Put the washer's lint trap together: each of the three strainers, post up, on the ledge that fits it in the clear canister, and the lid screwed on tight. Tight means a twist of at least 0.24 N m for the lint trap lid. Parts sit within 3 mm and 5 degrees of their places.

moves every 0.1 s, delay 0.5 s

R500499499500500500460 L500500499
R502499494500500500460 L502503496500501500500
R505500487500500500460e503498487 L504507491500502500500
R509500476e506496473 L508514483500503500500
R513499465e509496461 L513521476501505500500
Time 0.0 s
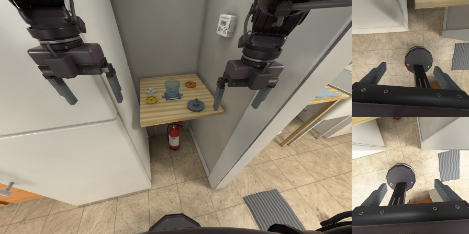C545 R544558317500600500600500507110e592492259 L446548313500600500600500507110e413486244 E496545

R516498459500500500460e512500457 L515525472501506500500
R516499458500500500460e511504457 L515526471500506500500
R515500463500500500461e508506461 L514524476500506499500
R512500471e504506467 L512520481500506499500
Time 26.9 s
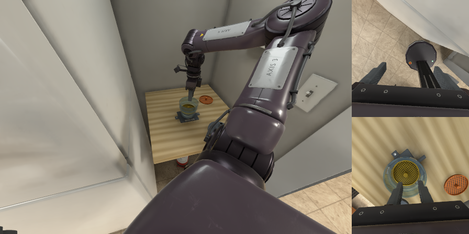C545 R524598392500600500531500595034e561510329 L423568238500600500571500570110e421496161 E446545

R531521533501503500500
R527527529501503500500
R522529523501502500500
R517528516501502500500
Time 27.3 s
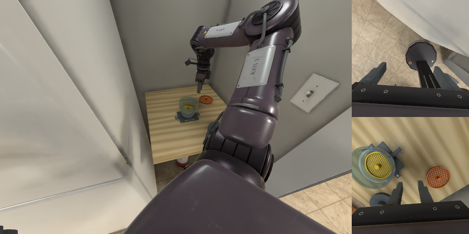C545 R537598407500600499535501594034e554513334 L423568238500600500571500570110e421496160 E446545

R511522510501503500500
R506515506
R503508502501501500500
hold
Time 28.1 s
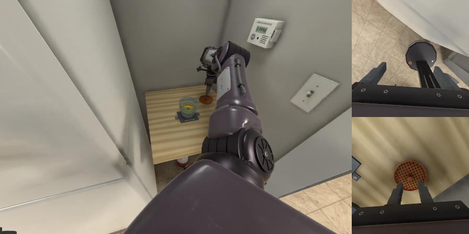C545 R555618428500600500541500591034e542535348 L423568237500600500571500570110e421496160 E446545

hold
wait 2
R500505496
R499513494
R500518495
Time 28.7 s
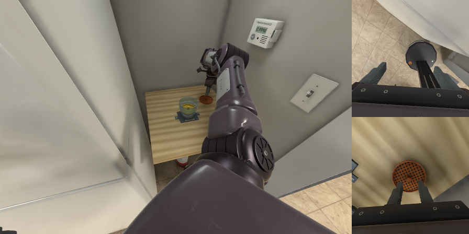C545 R556619429500600500541500591034e543536348 L423568238500600500571500570110e421496160 E446545

R500520497
R501517498
R500510498
R500504498
hold
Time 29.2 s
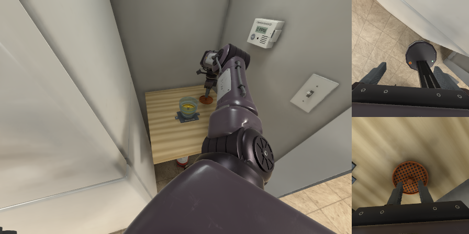C545 R555623428500600500541500591034e544536348 L423568238500600500571500570110e421496160 E446545

hold
hold
R500498497500500500466
hold
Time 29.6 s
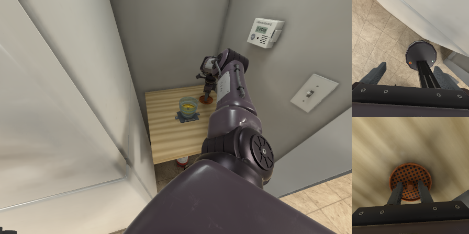C545 R555630428500600500541500591034e544539348 L423568238500600500571500570110e421496160 E446545

hold
hold
hold
hold
hold
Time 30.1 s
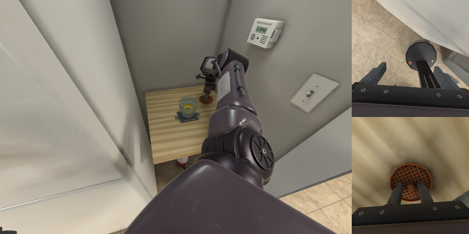C545 R555630427500600500541500591034e544540348 L423568238500600500571500570110e421496160 E446545

hold
R500497498
R499489497
R497479494
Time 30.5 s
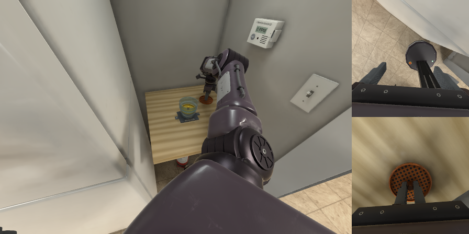C545 R555630427500600500541500591013e544540348 L423568238500600500571500570110e421496160 E446545

R494465490
R490454487
R484451481
R480455474
R475463467
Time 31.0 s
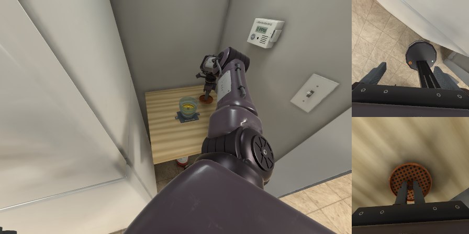C545 R555627427500600500541500591012e545538348 L423568238500600500571500570110e421496160 E446545

R470472462e516472478
R466482458e517478479
R464489456
R464494458e514488484
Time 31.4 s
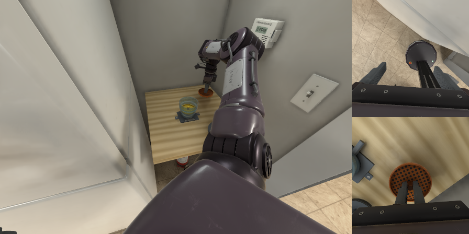C545 R550608421500600501541499591012e547526344 L423568237500600500571500570110e421496160 E446545

R465497460e507488487
R470500464e505493491
R476500470
R483500479
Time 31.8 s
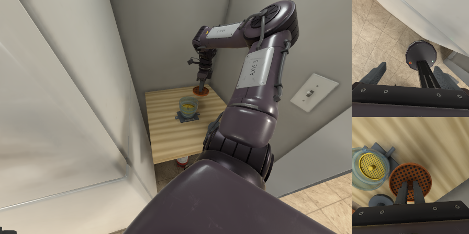C545 R536598405500600501541499591012e556514334 L423568238500600500571500570110e421496160 E446545

R490500486
R495500493
hold
hold
